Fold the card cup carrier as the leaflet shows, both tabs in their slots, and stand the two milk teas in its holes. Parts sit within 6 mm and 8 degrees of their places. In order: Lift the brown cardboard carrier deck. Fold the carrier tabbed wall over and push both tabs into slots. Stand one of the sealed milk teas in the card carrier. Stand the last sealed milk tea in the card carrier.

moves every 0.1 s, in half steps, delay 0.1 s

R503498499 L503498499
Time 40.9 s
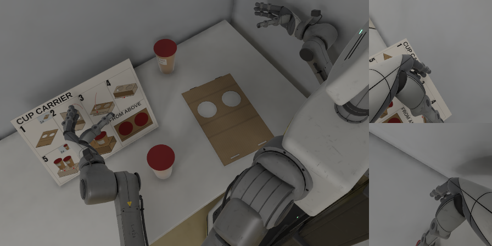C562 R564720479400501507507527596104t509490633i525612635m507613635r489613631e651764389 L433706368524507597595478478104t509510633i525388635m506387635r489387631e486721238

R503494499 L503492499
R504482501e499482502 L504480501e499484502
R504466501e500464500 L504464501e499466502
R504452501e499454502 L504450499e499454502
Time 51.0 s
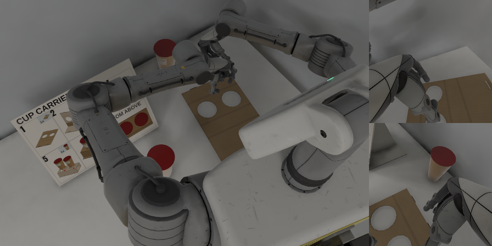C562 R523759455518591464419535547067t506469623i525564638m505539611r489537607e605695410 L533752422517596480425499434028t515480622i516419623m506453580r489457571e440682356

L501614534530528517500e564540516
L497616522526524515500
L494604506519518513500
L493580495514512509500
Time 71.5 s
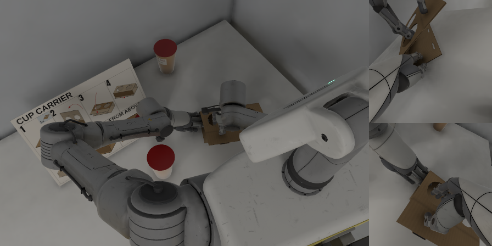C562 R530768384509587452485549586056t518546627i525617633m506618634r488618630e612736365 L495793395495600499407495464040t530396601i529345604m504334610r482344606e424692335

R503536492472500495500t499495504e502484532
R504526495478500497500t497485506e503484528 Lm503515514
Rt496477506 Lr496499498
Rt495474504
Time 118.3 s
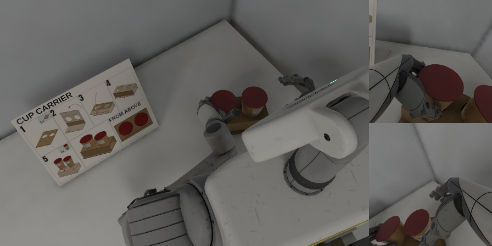C562 R581741408417554512513499599104t509490633i525610636m506612635r488613631e680707314 L530766408548572551576496435069t512491634i526405635m506408635r489411631e469742299

L499498497500500500500t500460492
Lt499460492
Lt499460492
L499500497t499479499i499513500m500506500
Lt500499500i499500500m500501500
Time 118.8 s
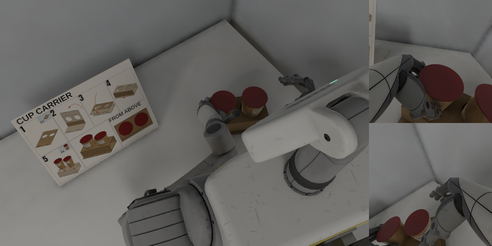C562 R581741408417554512513499599104t509490633i525610636m506612635r488613631e680707314 L531767408548572551576496435069t512491634i526405635m506408635r489411631e469742299

Lt500501500i500499500m500499500r500499500
hold
Lt500499500i500499500m500499500r500498500
Lt500500499i500499500m500499500r500498500
Lt499504500i500495500m500495500r500494500
Lt499508499i499492500m500492500r500489500
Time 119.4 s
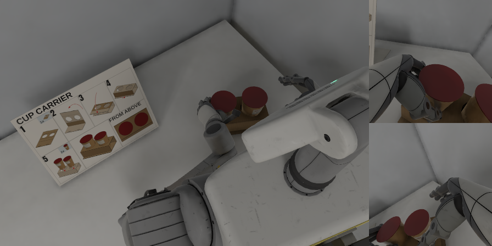C562 R581741408417554512513499599104t509490633i525610636m506612635r488613631e680707314 L531767408548572551576496435074t511494634i526402635m506406635r489409631e469742299

Lt498510500i499490500m500489500r500487500
Lt499509499i499493500m500489500r500488500
Lt499508500i499490498m500489501r500491500
Lt499508498i499490496m500489499r500489499
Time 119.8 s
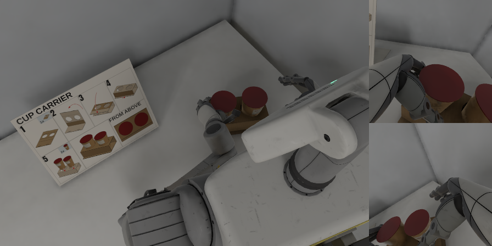C562 R581741408417554512513499599104t509490633i525610636m506612635r488613631e680707314 L531767408548572551576496435097t509505633i525391635m506393635r489393631e469742299

Lt499506498
Li500497498
Lr500498499
Li500502501
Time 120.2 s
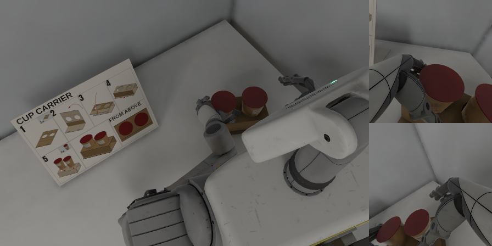C562 R581741408417554512513499599104t509490633i525610636m506612635r488613631e680707314 L531767408548572551576496435104t508513631i525383632m506384634r489384630e469742299

hold
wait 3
L489494488
L472488469
L458476451
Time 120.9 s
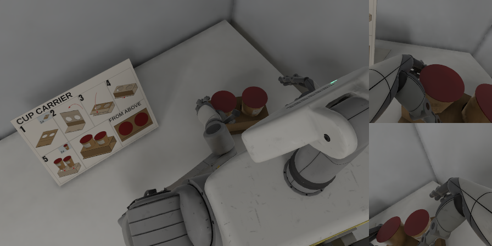C562 R581741408417554512513499599104t509490633i525610636m506612635r488613631e680707314 L530767407548572551576496435104t508513631i525384633m506384634r489384630e469742299

L450462443e450492455
L447450439e444488455
L444444441e444484455
L442440440e447482452
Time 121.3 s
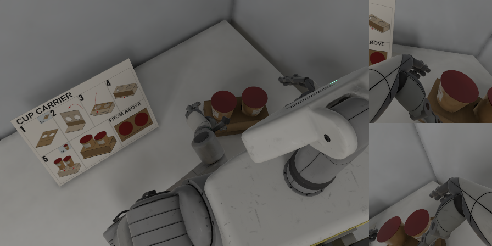C562 R581741408417554512513499599104t509490633i525610636m506612635r488613631e680707314 L520760396548572551576496435104t508513631i525384633m506384634r489384630e459740289

L443436438e447480452
L456448449e457482464
L478474473e479490482
hold
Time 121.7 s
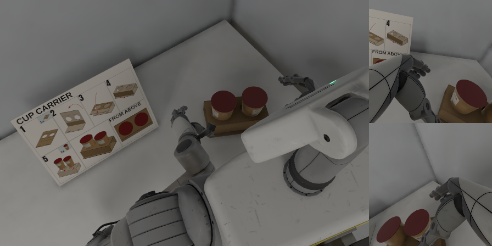C562 R581741408416554512513499599104t509490633i525610636m506612635r488613631e680707314 L509748385548572551576496435104t508513631i525384633m506384634r489384630e449737279

hold
hold
hold
hold
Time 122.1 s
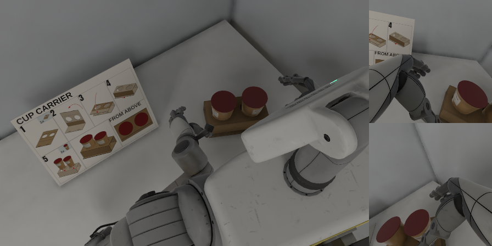C562 R581741408417554512513499599104t509490633i525610636m506612635r488613631e680707314 L508747384548572551576496435104t508513631i525384633m506384634r489384630e448736279

hold
L499498497
L499498497
hold
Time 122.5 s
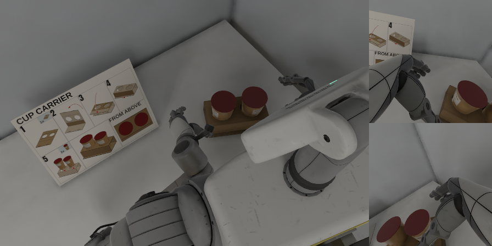C562 R581741408417554512513499599104t509490633i525610636m506612635r488613631e680707314 L508747384548572551576496435104t508513631i525384633m506384634r489384630e448736279

hold
hold
hold
hold
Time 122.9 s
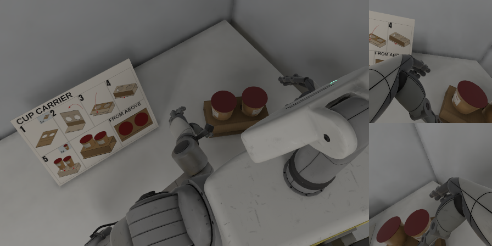C562 R581741408417554512513499599104t509490633i525610636m506612635r488613631e680707314 L508747384548572551576496435104t508513631i525384633m506384634r489384630e448736279

hold
hold
hold
hold
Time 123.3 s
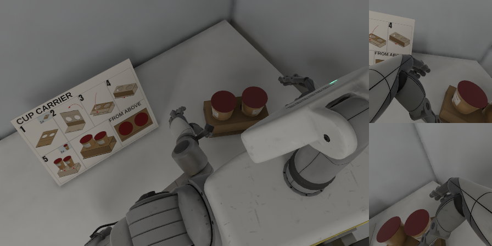C562 R581741408417554512513499599104t509490633i525610636m506612635r488613631e680707314 L508747384548572551576496435104t508513631i525384633m506384634r489384630e448736279

done
